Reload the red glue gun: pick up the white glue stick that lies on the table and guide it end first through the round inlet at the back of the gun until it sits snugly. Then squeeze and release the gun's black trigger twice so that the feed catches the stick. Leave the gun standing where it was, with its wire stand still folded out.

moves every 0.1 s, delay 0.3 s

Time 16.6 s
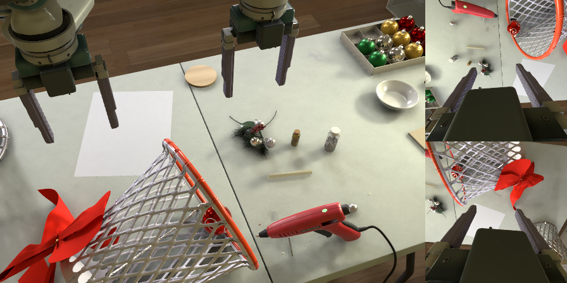C550 R454610349500600500405500469080e399557339 L517614376500600500405500469080e529564429

hold
L501502500500498500500
L503506501499495499494
L506511503499491498500
L509517503498486496489
L512520503497483496500
L512521504497482496495
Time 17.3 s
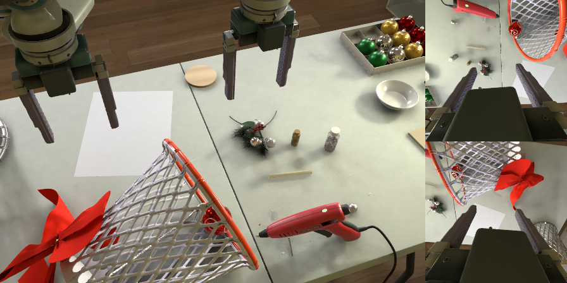C550 R454610349500600500405500469080e399557339 L518616376501600499407500464076e529564430

L512521504497482496500
L512522504497481495496
L513522504497481495500
L513522505498481495495
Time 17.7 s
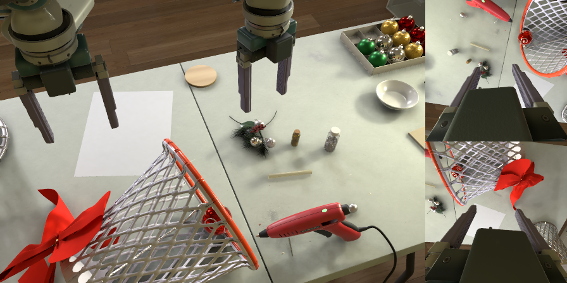C550 R454610349500600500405500469080e399557339 L523624377507600497418504443064e528564434

L512521505498482496500
L512521504497482496496
L512521504497482495500
L512521505497482495495
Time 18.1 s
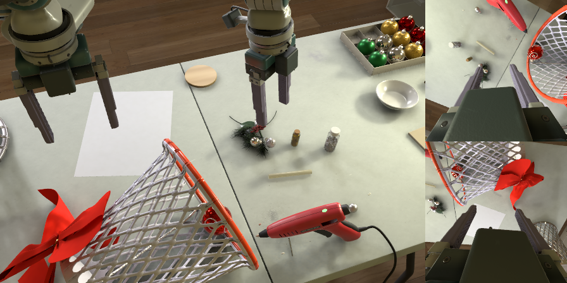C550 R454610349500600500405500469080e399557339 L528633379515599496437507423055e528564436

L512521505497482496500
L512521505497481496495
L512521505497481495500
L512521505497482495496
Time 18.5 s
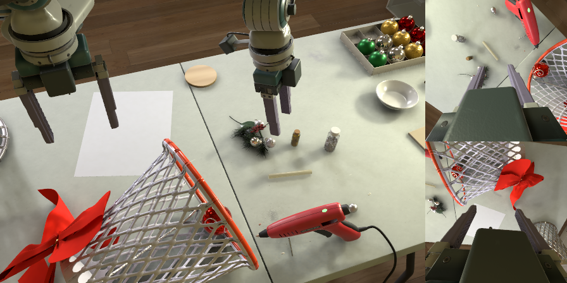C550 R454610349500600500405500469080e399557339 L533642381522598497459506409046e528566435

L512522505497482496500
L512522505497481496496
L511520505498482496500
L510518504498484496500
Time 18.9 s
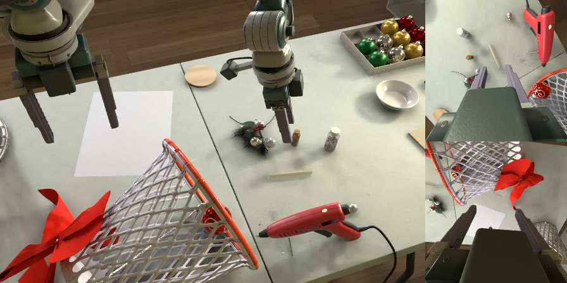C550 R454610349500600500405500469080e399557339 L538651383528596500484504401037e528569434

L508514503498488497500
L506509502498492498500
L503504501499496499500
L501502501
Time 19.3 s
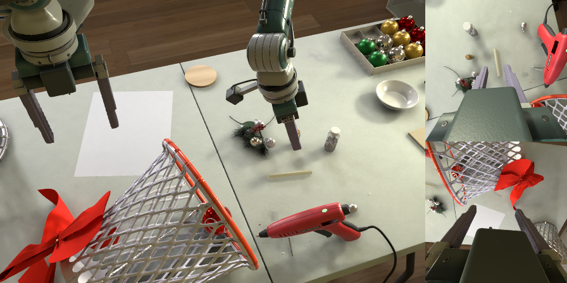C550 R454610349500600500405500469080e399557339 L542659385533594504509501400033e527574431

hold
hold
hold
R500503500 L500502500
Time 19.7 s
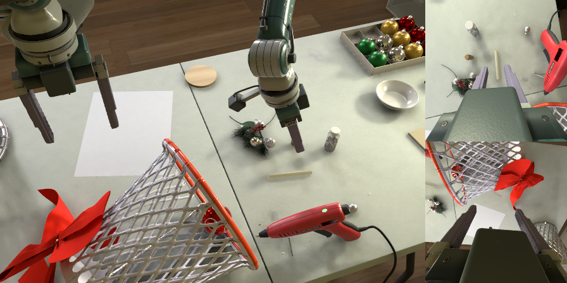C550 R454610349500600500405500469080e399557339 L544661386534594505515500401033e527576430

R500509500e500509500 L500509500e500508499
R500518500e500517500 L500518500e500516498
R500525500e500523500 L500525500e500522498
R500525500e500523500 L500525500e500523498
R500523500e500523500 L500523500e500524499
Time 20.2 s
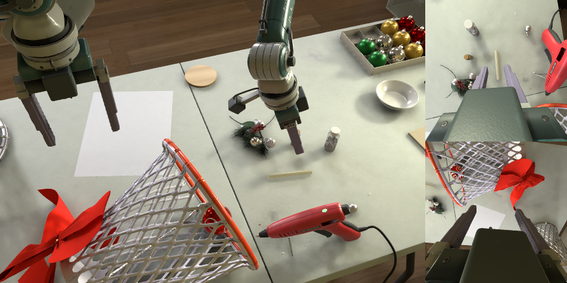C550 R454613349500600500405500469080e399558339 L544664386534594505515500401033e527577430

R500521500e500522500 L500521500e500523500
R500519500e500521500 L500519500e500521501
R500513500e500516500 L500513500e501517501
hold
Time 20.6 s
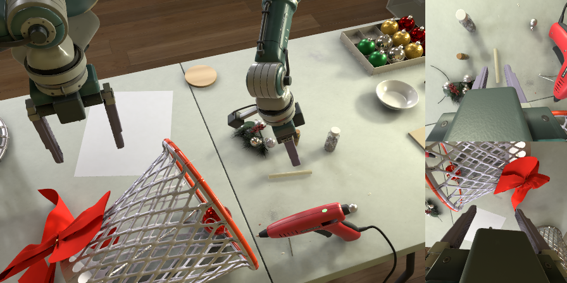C550 R454623349500600500405500469080e399568339 L543674386534594505515500401033e527586429

hold
hold
hold
hold
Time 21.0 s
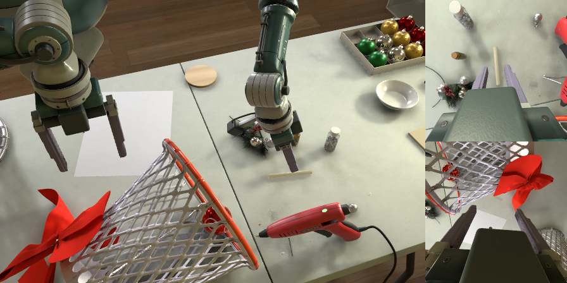C550 R454627349500600500405500469080e399575339 L543678386534594505514500401033e527593430

L506504501500500500497
L513508502500500500495
L521514503
L525518504
L522519504500500499496
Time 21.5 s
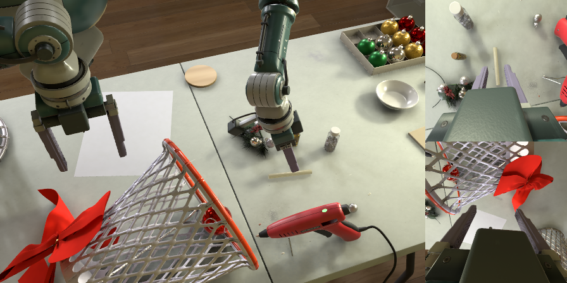C550 R454628349500600500405500469080e399574339 L544679386534594505515500401033e527593430

L515518502500500499494
L509516501
L505512501
L502507501
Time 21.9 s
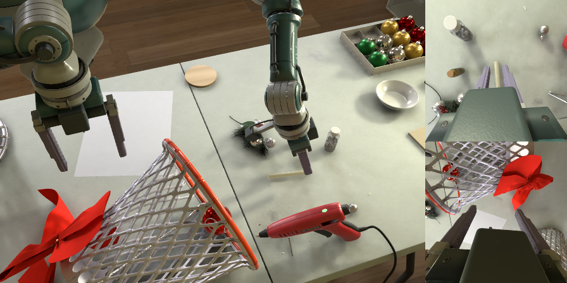C550 R454628349500600500405500469080e399574339 L553685387534594505515500401024e526596428

L501502500
hold
L500500499500500500478
L500500500
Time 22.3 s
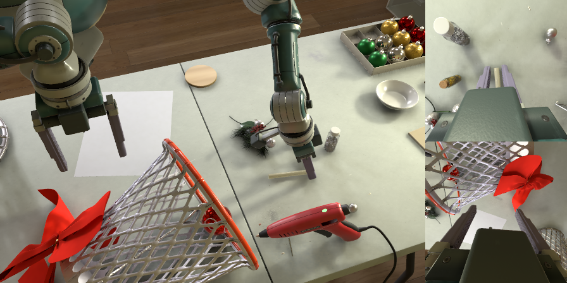C550 R454628349500600500405500469080e399574339 L556690388534594505515500401022e525599426

hold
hold
hold
hold
hold
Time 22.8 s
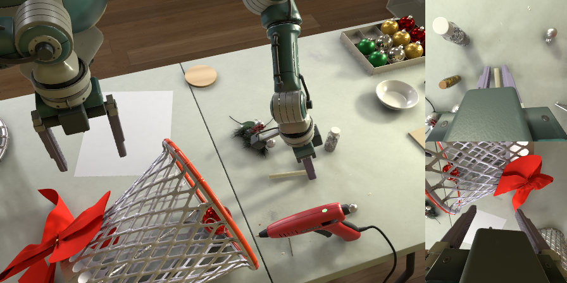C550 R454628349500600500405500469080e399574339 L556690388534594505515500401020e525599426

hold
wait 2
L500492499500501499500
L501483497
L503468495500500497500
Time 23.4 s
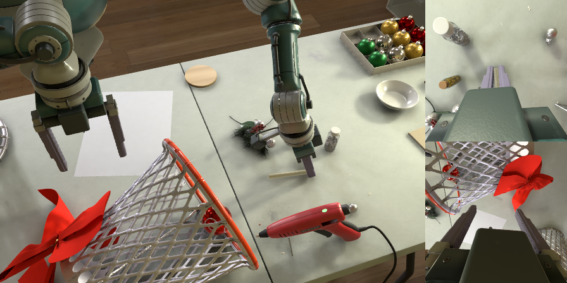C550 R454628349500600500405500469080e399574339 L556690388534594505515500401009e525599426

L504457493501500496500
L506451488501501493500
L509453481502502491500
L512460471502502487500
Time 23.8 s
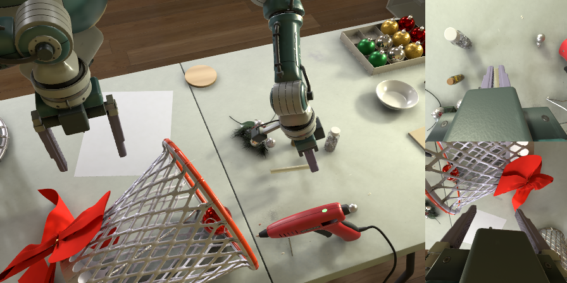C550 R454628349500600500405500469080e399574339 L556681386537593505514500401009e526596428

L515467462502502484500
L516474458502502482500
L517477458502503482500e492512462
L515480462502503483500e491508464
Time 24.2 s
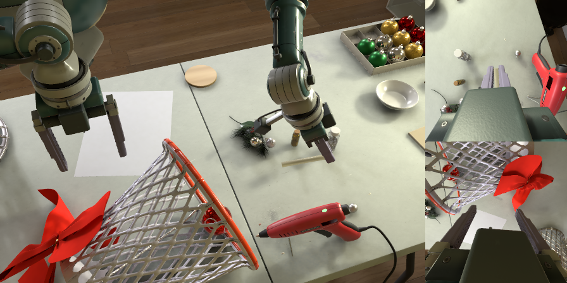C550 R454628349500600500405500469080e399574339 L561663377550586506511500401009e527592427

L513483467501502486500
L509488476501502490500
L506493485500502494500
L503497494500501497500
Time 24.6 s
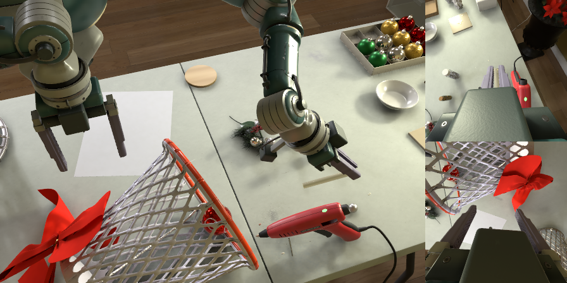C550 R454628348500600500405500469080e399574339 L567654361569572507508501400009e525597412

hold
hold
L507497499
L517493499
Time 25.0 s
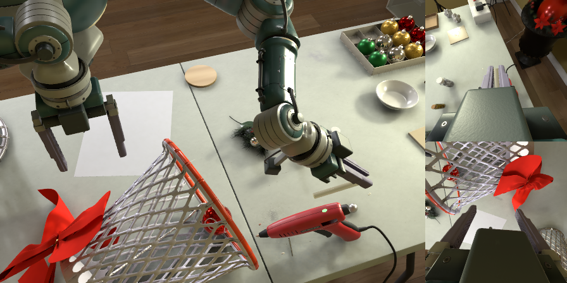C550 R454628349500600500405500469080e399574339 L569651356575566506507501400009e522598406

L530487499
L539485498500500499500
L537492490
L525503483
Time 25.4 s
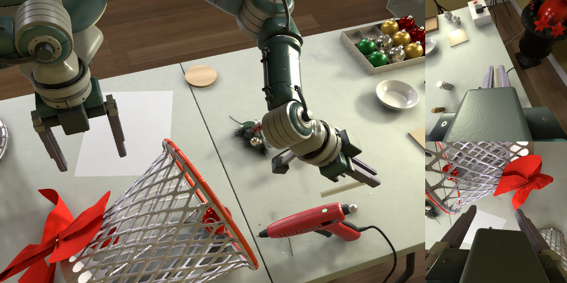C550 R454628349500600500405500469080e399574339 L574649355574566506507501400009e522597405

L510509483
L500509489
L495507495
L494506498
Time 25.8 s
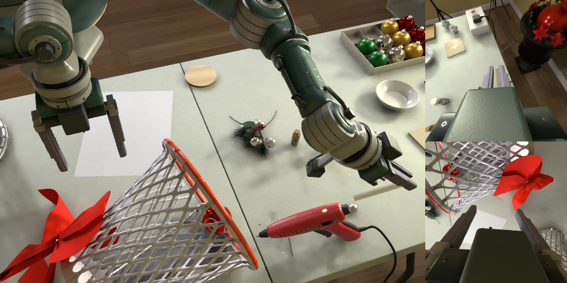C550 R454628348500600500405500469080e399574339 L587648351575566507508501400009e519596398

L493505499
L493504500
L492504500
L493504500
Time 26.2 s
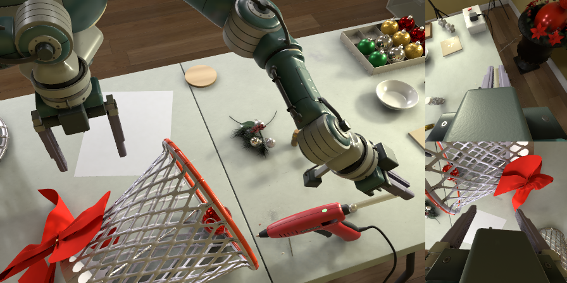C550 R454628349500600500405500469080e399574339 L585650349575566506507501400009e516597394

hold
hold
hold
L494503499
